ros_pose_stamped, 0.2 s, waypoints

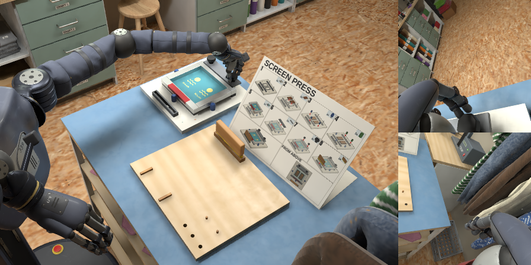R 362 -201 1199, 0 0 -100, 100 0 0, 96, tips 15 -12 123, 21 106 124, 4 106 125, -13 107 122, -28 104 102. L 601 660 947, 0 0 -100, -42 -91 0, 37, tips 15 -21 125, 24 -73 126, 6 -72 125, -10 -40 66, -22 -39 59. Base. Camera 659 -585 1933, -10 68 -72, 99 15 0
right_pose: {position: {x: 0.3618, y: -0.2007, z: 1.1992}, orientation: {x: -0.707, y: -0.707, z: 0.000, w: 0.000}}
right_gripper: {position: 0.0960}
right_thumb: {thumb_x: 0.0149, thumb_y: -0.0121, thumb_z: 0.1231}
right_index: {index_x: 0.0211, index_y: 0.1057, index_z: 0.1242}
right_middle: {middle_x: 0.0039, middle_y: 0.1063, middle_z: 0.1253}
right_ring: {ring_x: -0.0125, ring_y: 0.1067, ring_z: 0.1216}
right_little: {little_x: -0.0281, little_y: 0.1044, little_z: 0.1022}
left_pose: {position: {x: 0.6012, y: 0.6599, z: 0.9465}, orientation: {x: 0.976, y: -0.218, z: 0.002, w: 0.001}}
left_gripper: {position: 0.0367}
left_thumb: {thumb_x: 0.0149, thumb_y: -0.0209, thumb_z: 0.1246}
left_index: {index_x: 0.0236, index_y: -0.0730, index_z: 0.1258}
left_middle: {middle_x: 0.0065, middle_y: -0.0721, middle_z: 0.1254}
left_ring: {ring_x: -0.0100, ring_y: -0.0404, ring_z: 0.0659}
left_little: {little_x: -0.0216, little_y: -0.0392, little_z: 0.0594}
base: {forward: 0.0000, left: 0.0000, turn_left: 0.000}

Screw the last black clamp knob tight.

right_pose: {position: {x: 0.3618, y: -0.2006, z: 1.1993}, orientation: {x: -0.707, y: -0.707, z: 0.000, w: 0.000}}
right_thumb: {thumb_x: 0.0149, thumb_y: -0.0120, thumb_z: 0.1231}
left_pose: {position: {x: 0.6013, y: 0.6599, z: 0.9463}, orientation: {x: 0.970, y: -0.243, z: 0.002, w: 0.001}}
left_gripper: {position: 0.0242}
left_thumb: {thumb_x: 0.0149, thumb_y: -0.0259, thumb_z: 0.1246}
left_index: {index_x: 0.0236, index_y: -0.0670, index_z: 0.1258}
left_middle: {middle_x: 0.0065, middle_y: -0.0671, middle_z: 0.1253}
left_ring: {ring_x: -0.0100, ring_y: -0.0404, ring_z: 0.0664}
left_little: {little_x: -0.0212, little_y: -0.0385, little_z: 0.0588}
